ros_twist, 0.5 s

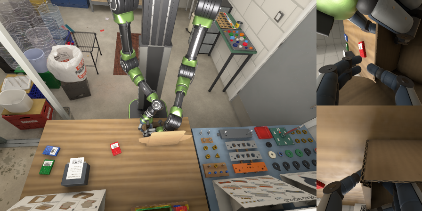R 480 -108 830, 42 -4 -91, -6 99 -8, 3, tips 0 -11 142, 12 11 144, -12 8 145. L 540 -108 887, 5 -86 -52, 9 52 -85, 10, tips 0 4 138, 12 -23 147, -12 -23 147. Base. Camera 927 -196 1853, -54 17 -82, 12 98 12

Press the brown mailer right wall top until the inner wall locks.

right_twist: {linear: {x: 0.000, y: 0.000, z: 0.000}, angular: {x: 0.00, y: 0.00, z: 0.00}}
right_gripper: {position: 0.000}
right_thumb: {thumb_x: 0.000, thumb_y: 0.000, thumb_z: 0.000}
right_index: {index_x: 0.000, index_y: 0.000, index_z: 0.000}
right_middle: {middle_x: 0.000, middle_y: 0.000, middle_z: 0.000}
left_twist: {linear: {x: -0.001, y: 0.000, z: 0.000}, angular: {x: 0.00, y: 0.00, z: 0.00}}
left_gripper: {position: 0.062}
left_thumb: {thumb_x: 0.000, thumb_y: 0.035, thumb_z: -0.001}
left_index: {index_x: 0.000, index_y: 0.000, index_z: 0.000}
left_middle: {middle_x: 0.000, middle_y: 0.000, middle_z: 0.000}
cmd_vel: {linear: {x: 0.000, y: 0.000}, angular: {z: 0.000}}
